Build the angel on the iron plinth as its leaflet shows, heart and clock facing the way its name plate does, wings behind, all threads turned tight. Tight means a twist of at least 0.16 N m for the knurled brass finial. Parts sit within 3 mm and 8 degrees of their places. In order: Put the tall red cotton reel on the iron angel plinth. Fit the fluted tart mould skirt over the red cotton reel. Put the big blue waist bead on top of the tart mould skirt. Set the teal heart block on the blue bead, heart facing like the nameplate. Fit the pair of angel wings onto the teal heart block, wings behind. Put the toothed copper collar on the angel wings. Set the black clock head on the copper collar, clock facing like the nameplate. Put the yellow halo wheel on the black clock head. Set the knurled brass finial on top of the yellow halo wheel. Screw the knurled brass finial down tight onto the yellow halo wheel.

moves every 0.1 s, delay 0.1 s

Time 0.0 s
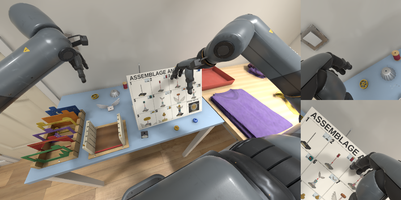C547 R536569342500600500460499592096t517487622i529606624m506607625r482607621e618557283 L424562353499600500540501408096t517513622i529394623m506393625r482393621e389555262 E476547

hold
L503500502499501499500
L509501506499503498500
L515502512498507498500
L521504517497511497500
L527504523497515496500
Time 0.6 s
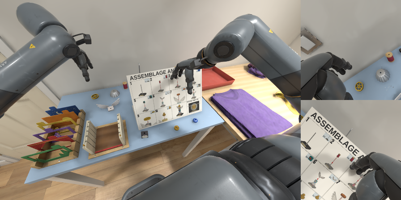C547 R536569342500600501460499592096t517487622i529606624m506607625r482607621e619557283 L429563357502600498533497406096t517513622i529394623m506393625r482393621e391555265 E476547

L532505527496518494500
L537504529495520493500
L541504530495522493500
L542502527496522493500
L541499523496520493500
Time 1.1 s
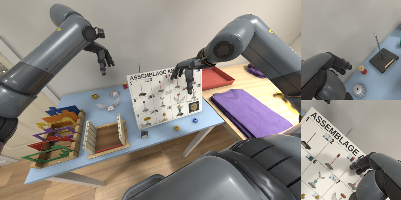C547 R536569342500600501460499592096t517487622i529606624m506607625r482607621e619557283 L448565371510598486496486401096t517513622i529394623m506393625r482393621e405552278 E476547

L535498517496517494500
L530499512497515495500
L523500508498511497500
L516501505499507499500
L509501503500504499500
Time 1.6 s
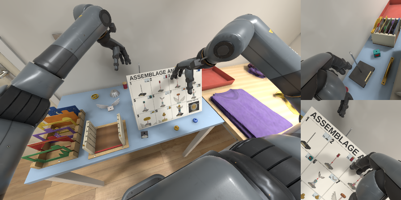C547 R535569342500600500460499592096t517487622i529606624m506607625r482607621e618557283 L465565379513596475468481407096t517513622i529394623m506393625r482393621e424546288 E476547

hold
hold
hold
hold
L502496495
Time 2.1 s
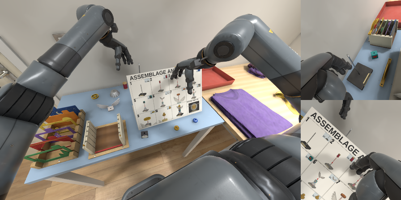C547 R536569342500600500460499592096t517487622i529606624m506607625r482607621e619557283 L466565379513596475466481408096t517513622i529394623m506393625r482393621e427545289 E476547

L505491489
L507487483
L509484479e486498496
L509484479499500500500
L509486481
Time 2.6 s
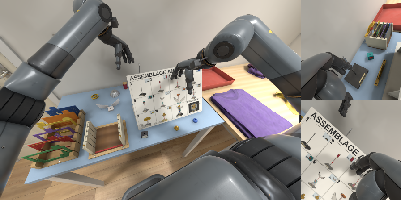C547 R536569342499600500460499592096t517487622i529606624m506607625r482607621e619558283 L470559371513596476466481408096t517513622i529394623m506393625r482393621e421546287 E476547

L507489485
L504492490
L502496495
L501499498
hold
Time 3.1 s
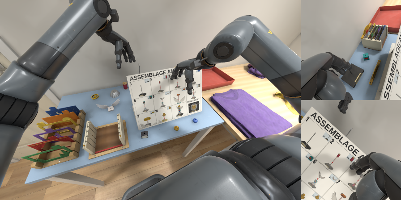C547 R536570342500600500460499592096t517487622i529606624m506607625r482607621e619557283 L472555365513596475466481408096t517513622i529394623m506393625r482393621e418546285 E476547

hold
R500499500 L500499500
R500495499 L500495500
R500488499e500490501 L500488500e500488500
R500480500e500482501 L500480499e500480500
R500478500e500480501 L500477499e500479500
R500478499e500480501 L500478499e500480500
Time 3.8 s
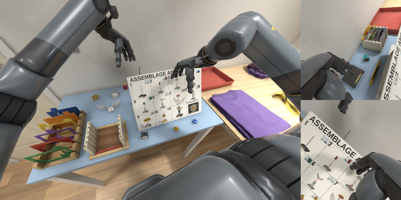C547 R536567342500600500460499592096t517487622i529606624m506607625r482607621e618556283 L472553365513596475466480408096t517513622i529394623m506393625r482393621e418544285 E476547

R499479500e500479500 L500480500e500480500
R500480500e500479500 L500481501e499480500
R500479500e500478500 L500479500e499478500
R500481500e500479499 L500480500e499479500
R500487500e501484498 L500487499e498484500
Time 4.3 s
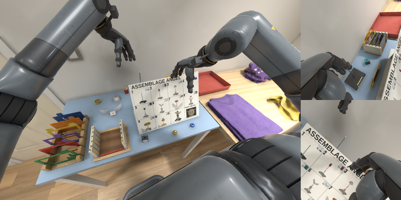C547 R536568342500600500460499592096t517487622i529606624m506607625r482607621e618557284 L472553365513596475466480408096t517513622i529394623m506393625r482393621e419544285 E476547

L500495500
hold
R500500500
L500499500
hold
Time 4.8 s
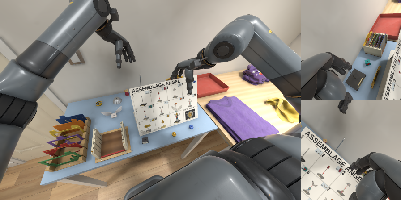C547 R536569342500600500460499592096t517487622i529606623m506607625r482607621e619557283 L472555365513596475466480408096t517513622i529394623m506393625r482393621e418545285 E476547

B501500498
B507500490
B516500476
B526499460
L501503504 B535498447
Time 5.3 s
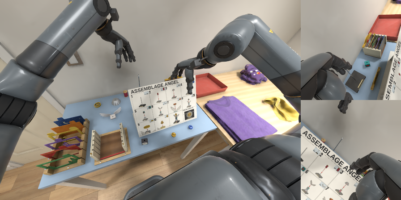C547 R536569343500600501460499592096t517487622i529606624m506607625r482607621e618557284 L472554366513596475466481408096t517513622i529394623m506393625r482393621e418545287 E476547

R502502503 L502502504 B542498437
B547497432
R501500501 L501500501 B549497428
B549497427
B547497430
